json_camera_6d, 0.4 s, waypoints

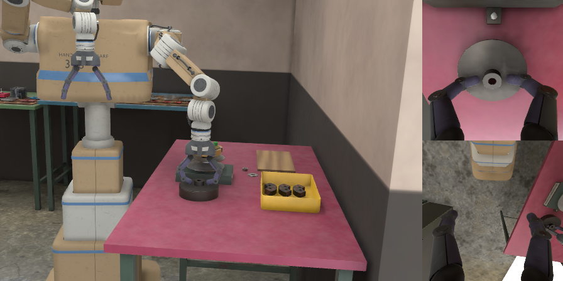R -413 -150 1565, -3 97 24, 100 1 10, 126, tips 0 -74 146, 0 74 147. L -37 139 1475, -4 97 23, 100 5 -4, 43, tips 0 30 130, 0 -29 131. Base. Camera 513, 3 -97 -23
{"right": {"position": [-0.413, -0.150, 1.565], "rotation": [-0.091, -0.238, 0.967, 0.995, 0.011, 0.097], "gripper": 0.126, "thumb": [0.000, -0.074, 0.146], "index": [0.000, 0.074, 0.147]}, "left": {"position": [-0.037, 0.139, 1.475], "rotation": [0.046, -0.231, 0.972, 0.998, 0.045, -0.037], "gripper": 0.043, "thumb": [0.000, 0.030, 0.130], "index": [0.000, -0.029, 0.131]}, "base": [0.000, 0.000, 0.000]}

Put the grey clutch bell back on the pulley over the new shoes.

{"right": {"position": [-0.413, -0.150, 1.565], "rotation": [-0.091, -0.238, 0.967, 0.995, 0.011, 0.097], "gripper": 0.126, "thumb": [0.000, -0.074, 0.146], "index": [0.000, 0.074, 0.147]}, "left": {"position": [-0.037, 0.138, 1.474], "rotation": [0.047, -0.230, 0.972, 0.998, 0.045, -0.037], "gripper": 0.032, "thumb": [0.000, 0.023, 0.130], "index": [0.000, -0.024, 0.131]}, "base": [0.000, 0.000, 0.000]}
